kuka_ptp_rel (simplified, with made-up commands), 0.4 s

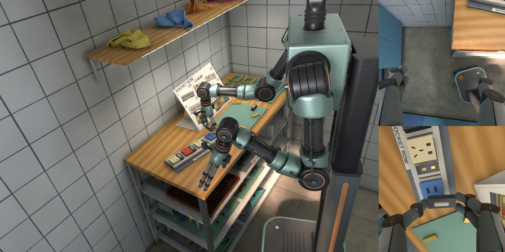R joints 23 2 72 2 -94 42, 539 -254 88, 0 0 -100, 74 -67 0, 50, tips 0 -34 145, 12 33 147, -12 32 147. L joints -12 5 135 5 -105 72, 385 249 216, 29 0 -96, -35 -93 -11, 126, tips 0 75 145, 12 -74 147, -12 -74 147. Torso joints 885. Base. Camera 134 1017 1011, 32 -77 -56, -95 -28 -15

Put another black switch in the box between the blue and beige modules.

R: PTP_REL {A1 4.04, A2 -6.93, A3 -7.99, A4 -6.30, A5 3.91, A6 -3.13}
R: GRIP(34.3)
R: SET_thumb({thumb_x 0.0, thumb_y 3.7, thumb_z -0.3})
R: SET_index({index_x 0.0, index_y -1.8, index_z 0.0})
R: SET_middle({middle_x 0.0, middle_y -1.8, middle_z 0.0})
L: PTP_REL {A1 -0.01, A2 -0.22, A3 0.06, A4 -0.22, A5 -0.05, A6 -0.17}
